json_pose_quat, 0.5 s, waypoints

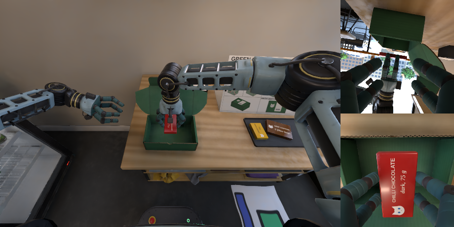R 462 -1 930, 0 0 -100, 2 100 0, 46, tips 19 -31 131, 19 32 131, -19 32 131, -19 -31 131. L 485 220 964, -6 -91 -40, 99 0 -16, 44, tips 19 30 131, 19 -30 131, -19 -30 131, -19 30 131. Base. Head 0 50. Camera 131 1 1380, 64 0 -77, 0 -100 0
{"right": {"position": [0.462, -0.001, 0.930], "rotation": [0.002, 0.009, 1.000, 0.000], "gripper": 0.046, "thumb": [0.019, -0.031, 0.131], "index": [0.019, 0.032, 0.131], "middle": [-0.019, 0.032, 0.131], "ring": [-0.019, -0.031, 0.131]}, "left": {"position": [0.485, 0.220, 0.964], "rotation": [0.338, 0.560, 0.622, -0.430], "gripper": 0.044, "thumb": [0.019, 0.030, 0.131], "index": [0.019, -0.030, 0.131], "middle": [-0.019, -0.030, 0.131], "ring": [-0.019, 0.030, 0.131]}, "base": [0.000, 0.000, 0.000], "head": [-0.001, 0.873]}

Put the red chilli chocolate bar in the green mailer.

{"right": {"position": [0.463, -0.003, 0.878], "gripper": 0.032, "thumb": [0.019, -0.016, 0.127], "index": [0.019, 0.007, 0.124], "middle": [-0.019, 0.008, 0.124], "ring": [-0.019, -0.007, 0.124]}, "left": {"position": [0.484, 0.221, 0.964], "rotation": [0.339, 0.559, 0.622, -0.430], "middle": [-0.019, -0.029, 0.131]}, "head": [0.000, 0.871]}
